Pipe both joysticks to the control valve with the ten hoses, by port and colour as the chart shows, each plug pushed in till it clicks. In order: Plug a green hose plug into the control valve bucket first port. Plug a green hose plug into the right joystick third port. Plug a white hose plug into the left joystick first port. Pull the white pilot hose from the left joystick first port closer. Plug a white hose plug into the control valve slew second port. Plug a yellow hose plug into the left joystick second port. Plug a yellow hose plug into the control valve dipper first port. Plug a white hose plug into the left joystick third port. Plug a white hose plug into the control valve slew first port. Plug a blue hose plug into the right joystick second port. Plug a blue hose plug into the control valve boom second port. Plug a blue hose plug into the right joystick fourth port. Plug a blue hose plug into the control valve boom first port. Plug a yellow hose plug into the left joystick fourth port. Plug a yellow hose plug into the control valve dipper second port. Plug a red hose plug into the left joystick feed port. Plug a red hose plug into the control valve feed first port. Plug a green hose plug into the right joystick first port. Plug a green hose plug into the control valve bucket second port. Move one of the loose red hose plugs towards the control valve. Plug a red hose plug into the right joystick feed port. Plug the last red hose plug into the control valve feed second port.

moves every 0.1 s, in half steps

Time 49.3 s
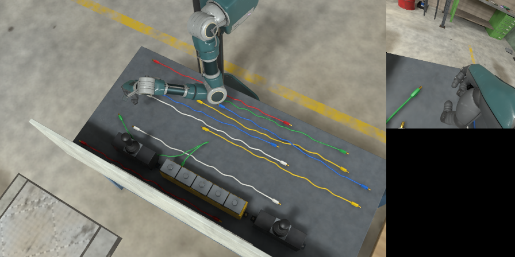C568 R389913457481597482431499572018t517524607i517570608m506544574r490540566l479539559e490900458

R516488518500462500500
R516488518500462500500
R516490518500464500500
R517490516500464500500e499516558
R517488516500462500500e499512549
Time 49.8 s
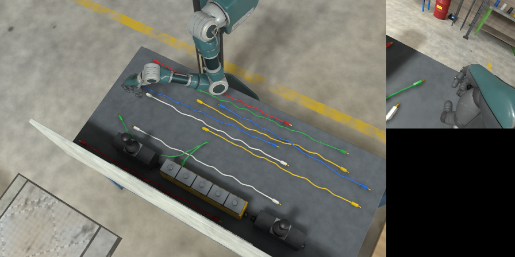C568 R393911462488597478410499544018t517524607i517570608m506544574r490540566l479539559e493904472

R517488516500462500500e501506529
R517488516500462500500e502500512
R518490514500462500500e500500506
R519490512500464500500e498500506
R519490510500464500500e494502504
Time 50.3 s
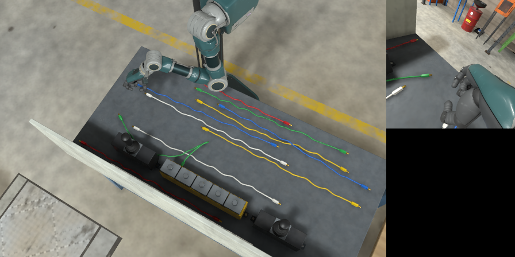C568 R398908465496597475401499511018t517524607i517570608m506544574r490540566l479539559e493905476

R520490509498462499500e491502501
R521492507498462499500e488502497
R523492503500464500500e487502505
R521494496500464500500e487504521
R519498491500462500500e485504520
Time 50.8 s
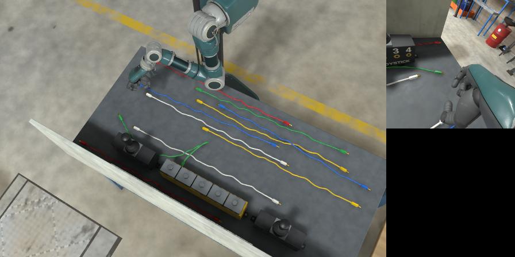C568 R403906465504597475402499480018t517524607i517570608m506544574r490540566l479539559e491906478

R517502485500462500500e483502510
R512504481500462500500e479504513
R507506477500464500500
R505508478500464500500
R503508477500462500500
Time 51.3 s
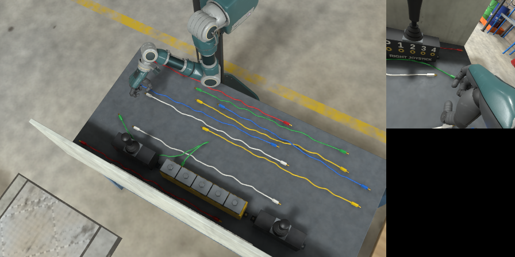C568 R406908460513597479416500445018t517524607i517570608m506544574r490540566l479539559e486907483

R500508478500462500500
R499508478500462500500
R499510478500464500500
R497510477498464499500e462498508
R497510477498462499500e461496505
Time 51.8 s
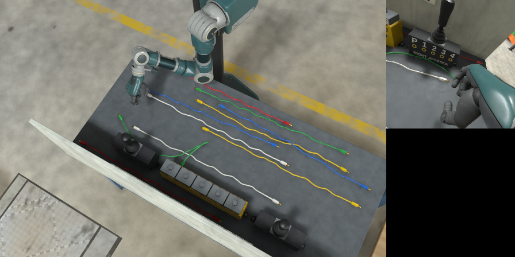C568 R405910454520597484440500420018t517524607i517570608m506544574r490540566l479539559e477907488

R497508477500462500500e460496507
R499508478500464500500e460496518
R499508478500464500500e457494534
R497510477500462500500e454490543
R497510477500462500500e450486542
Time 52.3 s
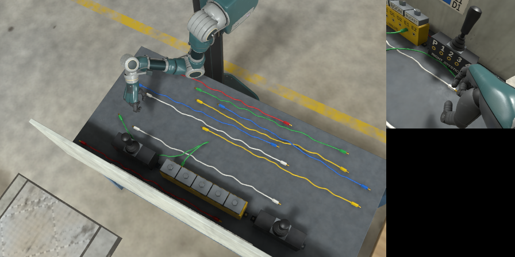C568 R404913448525597493471501404018t517524607i517570608m506544574r490540566l479539559e466905495

R497510477499464502500e453486530
R499508478499464502500e452486521
R499508478500462500500e448482521
R499510478500466500500e450480516
R497510477500472500500e458482508
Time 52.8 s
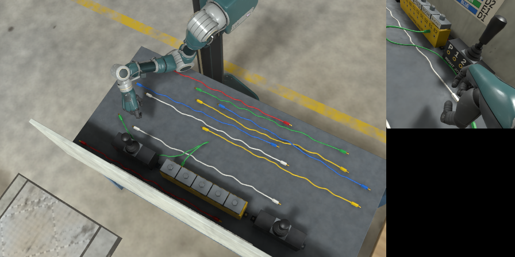C568 R403916442525597501503501400018t517524607i517570608m506544574r490540566l479539559e453901502

R501508483498480499500e469488506
R501502492
hold
hold
hold
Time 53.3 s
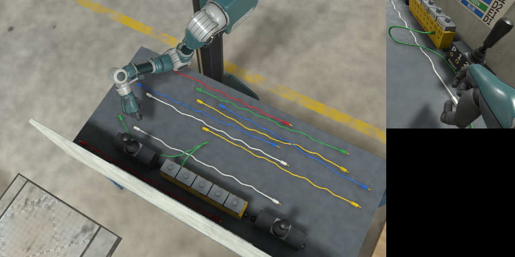C568 R403917441526597502510500400018t517524607i517570608m506544574r490540566l479539559e449899502

B499500495
B495498482
B490496463
B486495447
R498500504500500500500 B483495439
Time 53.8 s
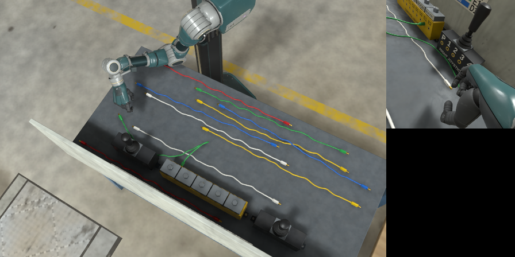C568 R389917455526597499498500400018t517524607i517570608m506544574r490540566l479539559e443899509

B483494440
B485495448
B490496463
B495499482
hold
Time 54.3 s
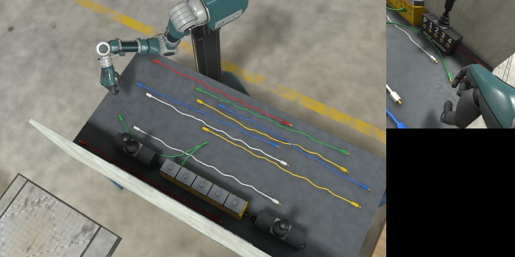C568 R374917475526597496484500401018t517524607i517570608m506544574r490540566l479539559e435900522

hold
hold
hold
hold
hold
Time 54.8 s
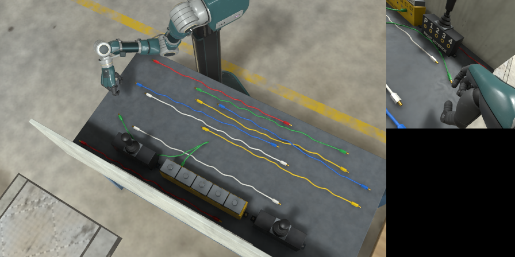C568 R375917474526597496484500401018t517524607i517570608m506544574r490540566l479539559e435899522

hold
R502500486500490500500e484492508
R503502473500480500500e466482518
R501502466500470500500e457474521
R503502467500466500500e450470516
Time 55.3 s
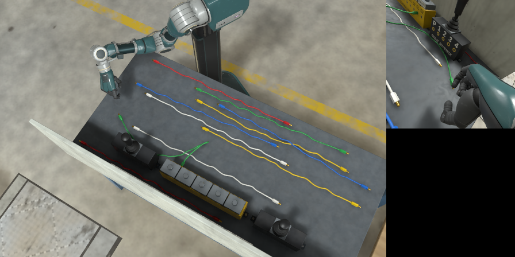C568 R375917469526597500501500400018t517524607i517570608m506544574r490540566l479539559e430896525

R503502467500464500500e447468512
R503502467500464500500e445466507
R502502468500464500500e445464503
R502502468499464502500e444464498
R503502467499464502500e445462492
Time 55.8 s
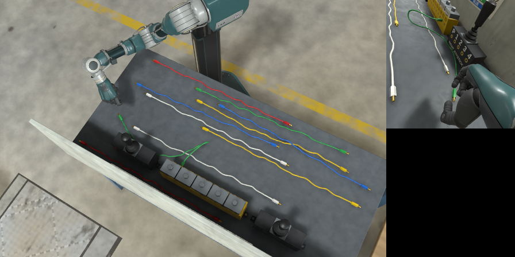C568 R375918461524597509534500406018t517524607i517570608m506544574r490540566l479539559e416887527

R503502467500464500500e446462484
R502502468500464500500e451466473
R502504468500464500500e452468469
R505504467500464500500e453464467
R504504469500464500500e459468459
